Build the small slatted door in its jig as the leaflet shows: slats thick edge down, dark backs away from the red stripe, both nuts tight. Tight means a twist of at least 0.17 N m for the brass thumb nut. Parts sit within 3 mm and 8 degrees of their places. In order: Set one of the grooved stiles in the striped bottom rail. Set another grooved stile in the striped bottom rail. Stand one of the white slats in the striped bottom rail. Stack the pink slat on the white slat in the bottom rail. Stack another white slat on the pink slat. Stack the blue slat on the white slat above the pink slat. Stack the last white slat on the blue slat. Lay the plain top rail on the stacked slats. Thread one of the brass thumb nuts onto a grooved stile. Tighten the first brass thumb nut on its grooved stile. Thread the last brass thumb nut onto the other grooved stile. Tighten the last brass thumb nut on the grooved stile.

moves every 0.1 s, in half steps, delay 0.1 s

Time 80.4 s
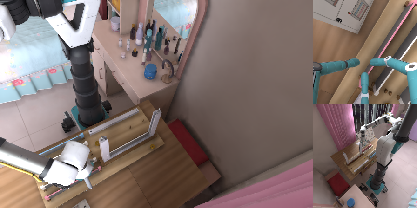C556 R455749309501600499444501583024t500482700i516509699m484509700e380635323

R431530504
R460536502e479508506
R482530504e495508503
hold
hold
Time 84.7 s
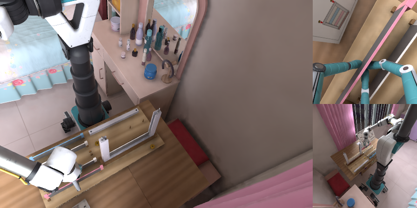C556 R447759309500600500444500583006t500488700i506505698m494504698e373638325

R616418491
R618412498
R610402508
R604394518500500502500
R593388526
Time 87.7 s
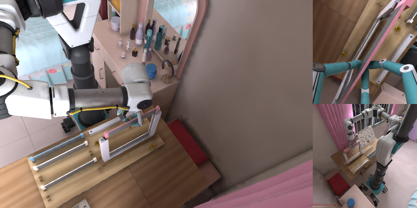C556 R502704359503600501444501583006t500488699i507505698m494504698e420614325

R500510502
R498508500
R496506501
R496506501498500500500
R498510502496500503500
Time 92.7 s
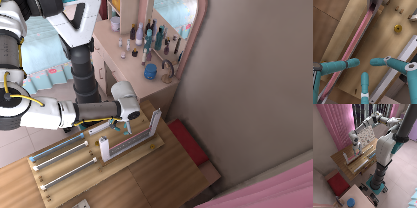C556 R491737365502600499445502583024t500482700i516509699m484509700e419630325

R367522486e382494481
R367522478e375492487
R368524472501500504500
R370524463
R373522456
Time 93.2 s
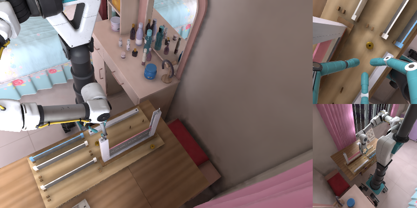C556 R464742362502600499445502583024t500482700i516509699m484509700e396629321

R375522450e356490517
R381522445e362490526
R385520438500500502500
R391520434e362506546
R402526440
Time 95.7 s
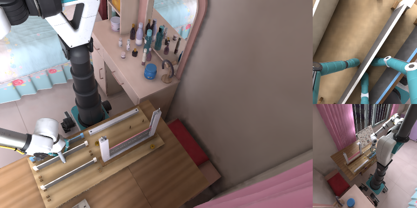C556 R422771341500600500445500583024t500482700i516509699m484509700e358638329

Rt500505500i496498500m505497500
Rt500504500i496498500m504498500
Rt500499500i496498500m499500500
Ri496497500
Rt500502499i499498499m503498499
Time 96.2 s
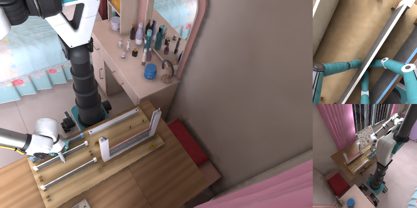C556 R422771341500600500445500583014t500486700i510507700m488507699e358638329

Rt500508498i494496497m509495497
Rt500511497i489493495m513492495
Rt500512496i488492495m512492495
Rt500512496i492492496m508492497
Rt500511496i492493496m509493496
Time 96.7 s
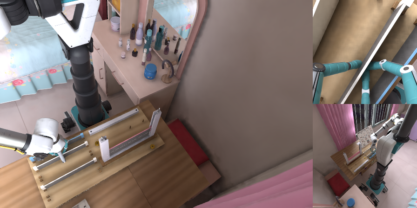C556 R422771341500600500445500583005t500488699i505505698m494505698e358638329

hold
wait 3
R500490502
R500478502
R501458506
R504440509
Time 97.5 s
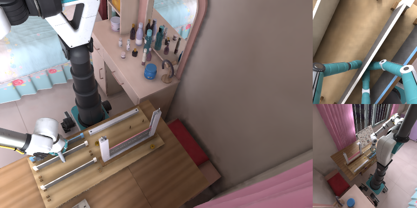C556 R422770341500600500445500583005t500488699i505506698m495506698e358637329

R515428523
R527424541
R545424560500500502500e522476487
R563424571
R579420568502500502500
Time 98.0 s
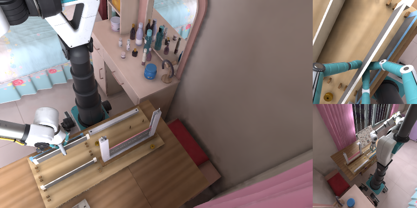C556 R426757346500600500445500583005t500488699i505506698m495506698e355633329

R592416559502500502500
R598412549502500502500
R602412540502500502500e595470475
R603412536e594470479
R606412529502500502500e594466483
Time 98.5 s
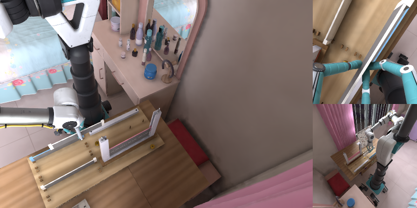C556 R444740358499600501445499583005t500488699i505506698m495506698e373629323

R606410528e591464488
R605410526
R607410523
R605410524502500502500
R608410519
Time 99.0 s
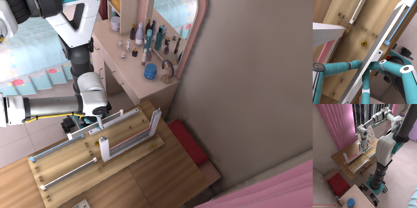C556 R466722363498600502445497583005t500488699i505506698m495506698e394621321

R609412515
R609412504502500500500
R607416495
R598424480502500500500
R586440470
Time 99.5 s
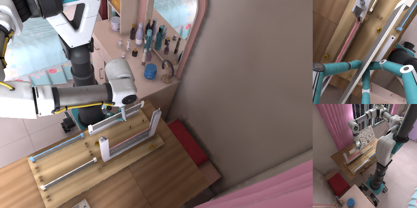C556 R488704365497600503445496583005t500488699i505506698m495506698e413614323

R567466468
R548498474
R527524484e522510506
R515536493
R506532499
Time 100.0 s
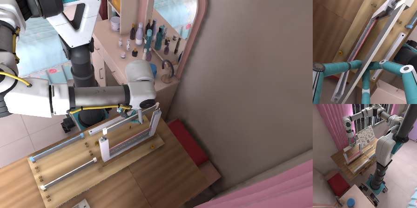C556 R502698359497600504445495583005t500488699i505506698m495506698e422613325

hold
hold
hold
hold
hold
hold
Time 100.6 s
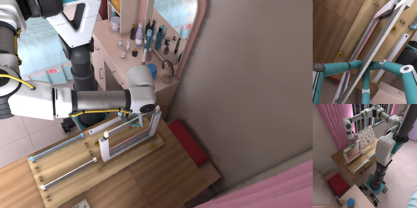C556 R502703358497600504445495583005t500488699i505506698m495506698e422614325

R499504506495502495500
R500508508492502489500
R500510508494502489500
R499508506
R501508504499500496500
R500510502
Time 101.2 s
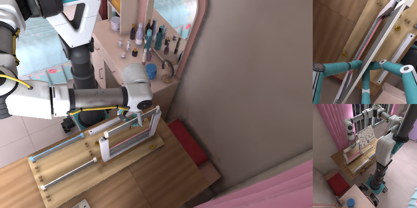C556 R503704359503600501445501584005t500488699i505506698m495506698e420614325

R498508500500500498500
R494506499
R496506499498500500500
R498508502498500502500
R503514505497500505500
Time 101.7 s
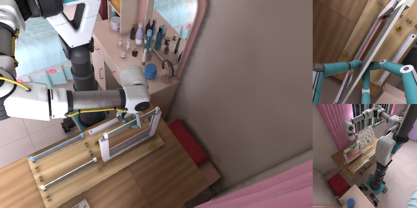C556 R502706358504600501446501584005t500488699i505506698m495506698e419615324

R503516505497500505500
R503512505
R501506504498500502500
hold
hold
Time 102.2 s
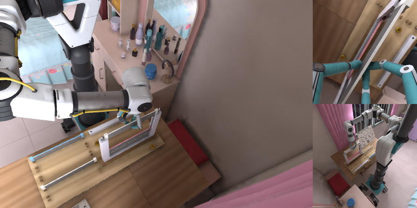C556 R502709358501600499445501584005t500488699i505506698m495506698e422616325

hold
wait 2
R501508504
R501518504
R501532504
R501544504
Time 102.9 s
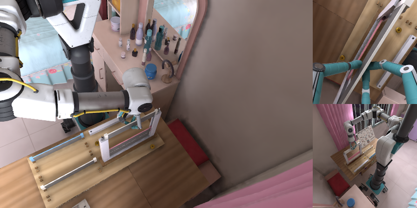C556 R502711358501600499445501584005t500488699i505506698m495506698e422617325

R501564504
R498580502
R498594502
R500596502
R501588504
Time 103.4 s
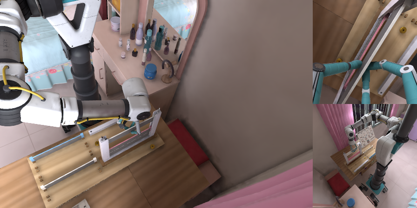C556 R502725358500600499445501584005t500488699i505506698m495506698e424625326

R501572504
R501552504
R498534502t500508497i494495497m506494497
Rt500503499i498498499m502498499
Rt500499500i501500500m499500500
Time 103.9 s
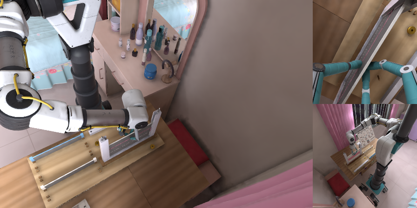C556 R502739359500600499445501584005t500488699i505506698m495506698e426633327

Rt500499500i501501500m499501500
Rt500499500i502501500m498501500
Rt500498500i502501500m498501500
Ri502501500m498501500
hold
Ri504501501m496501501
Ri505501501m495501501
hold
